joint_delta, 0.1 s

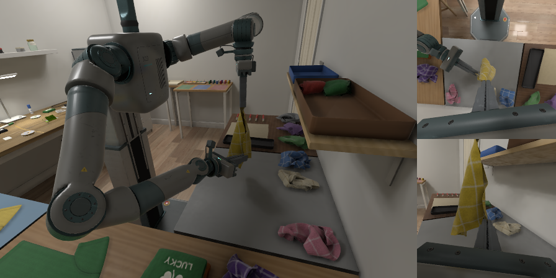R joints 29 52 -71 120 -9 -9 -125, 514 -61 917, 52 82 -25, 84 -54 0, 2. L joints 105 19 -94 113 -78 84 -75, 496 8 1128, 2 -2 -100, -21 98 -2, 1. Torso joints 793. Camera 591 -769 1377, -27 85 -46, 96 28 -5

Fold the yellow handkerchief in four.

R637543382446536651515499 L493505506502488493460499
